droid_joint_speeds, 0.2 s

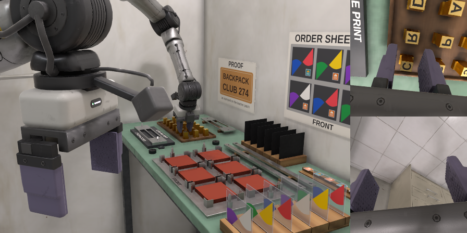R joints 5 47 4 105 50 -108 9, 410 -485 1170, 0 0 -100, 0 -100 0, 94. L joints 13 71 -75 98 44 -59 -3, 191 502 931, -22 26 -94, 76 65 0, 32. Torso joints 649. Base. Camera 626 -766 1326, -34 91 -25, 94 35 -2

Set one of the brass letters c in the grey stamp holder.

[0.00, 0.00, 0.00, 0.00, 0.00, 0.00, 0.00, 0.00, -0.01, -0.08, -0.01, -0.13, -0.01, 0.04, -0.03, 0.66, 0.000, 0.000, 0.000, 0.00]
